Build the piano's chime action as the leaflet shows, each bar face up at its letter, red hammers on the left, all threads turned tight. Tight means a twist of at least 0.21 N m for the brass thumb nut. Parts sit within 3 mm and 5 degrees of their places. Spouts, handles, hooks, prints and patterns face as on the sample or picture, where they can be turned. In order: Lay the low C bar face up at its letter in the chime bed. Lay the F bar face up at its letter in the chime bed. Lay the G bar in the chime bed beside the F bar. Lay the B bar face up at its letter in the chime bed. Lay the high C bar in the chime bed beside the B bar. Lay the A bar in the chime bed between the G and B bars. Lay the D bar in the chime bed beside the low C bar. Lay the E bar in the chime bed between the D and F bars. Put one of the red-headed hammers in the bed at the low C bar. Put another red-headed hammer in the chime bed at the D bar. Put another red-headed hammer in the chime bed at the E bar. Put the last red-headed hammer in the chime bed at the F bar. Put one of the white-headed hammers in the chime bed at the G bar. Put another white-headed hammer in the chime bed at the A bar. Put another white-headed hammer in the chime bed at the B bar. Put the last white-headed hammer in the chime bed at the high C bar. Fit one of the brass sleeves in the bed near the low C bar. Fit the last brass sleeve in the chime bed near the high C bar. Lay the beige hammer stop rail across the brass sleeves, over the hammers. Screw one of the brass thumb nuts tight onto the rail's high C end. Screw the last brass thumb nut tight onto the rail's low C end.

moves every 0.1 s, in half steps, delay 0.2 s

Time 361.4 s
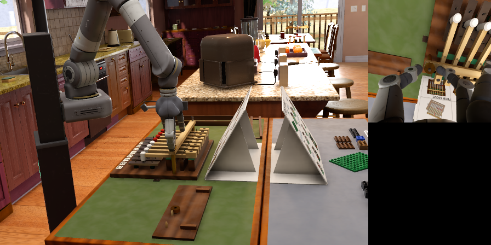C516 R484621613500600500486500599034t500470676i530625657m500527678r470625657e430480654

R502500501500498500500
R500500500
Rt500504500m500495500
hold
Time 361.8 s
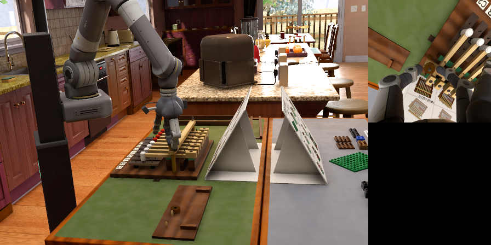C516 R484621613500600500468500595034t500470676i530625657m500527678r470625657e429480653

Rt500504500m500495500
R500500500500502500500t500504500m500499500
R500500500500506500500t500504500
R500500500500514500500t500501500m500495499
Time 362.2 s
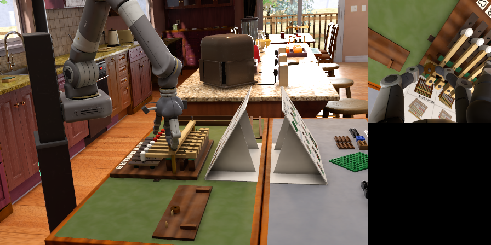C516 R484621613500600500469500595027t500474676i530625657m500524679r470625657e429480653

R500500500500528500500t500505498i500497503m500487496r500495504
R500500500500560500500t500510496i500493506m500480492r500493506
R500500500500590500500t500512495i500492506m500478491r500493506
R500500500500602500500t500512496i500492506r500492506
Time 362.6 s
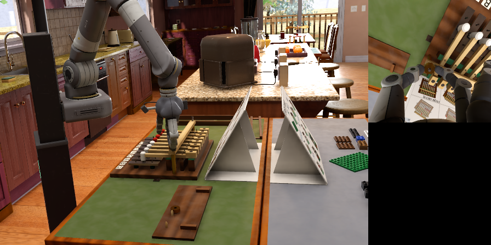C516 R484621613500600500486500599024t500475676i530623658m500522678r470622659e430480654

R500500500500606500500i500492506m500479492r500492506
R500500500500606500500i500492505r500492505e523504529
R501500498500606500500i500492505r500492505
R500500500500606500500i500492505r500492505
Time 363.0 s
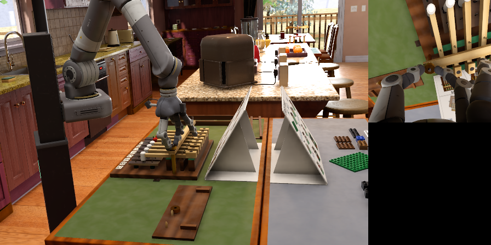C516 R484621613500600500560500580022t500476675i530613666m500522678r470613666e433480659

R498500499500604500500i500492505r500492505
R498500499500604500500i500492505r500492505
R498500499500598500500i500493504r500492504
R498500499500560500500
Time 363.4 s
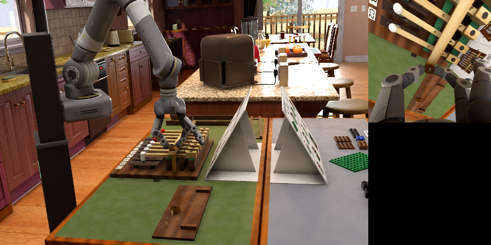C516 R484621613500600500599500512022t500476675i530603672m500522678r470603672e438481665

R498500499500520500500
Rr500497501
hold
Rt500509497m500484494r500499500
